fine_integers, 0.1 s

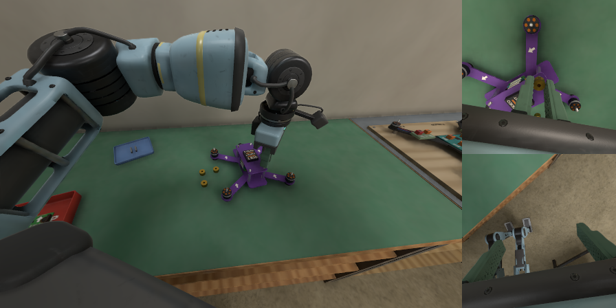R 366 -339 205, 0 0 -100, 0 -100 0, 110. L 517 32 91, -1 0 -100, -99 14 1, 17. Base. Head 19 44. Camera 217 27 384, 68 24 -69, 33 -95 0
36551,-33903,20538,-31415,-6,-4,11000,51724,3197,9078,20564,-23598,-72,1715,0,0,0,3317,7606

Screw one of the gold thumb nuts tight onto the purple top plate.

36554,-33900,20542,-31418,-6,-6,11000,51723,3198,8378,20561,-23600,-66,1236,-8,5,1,3311,7606
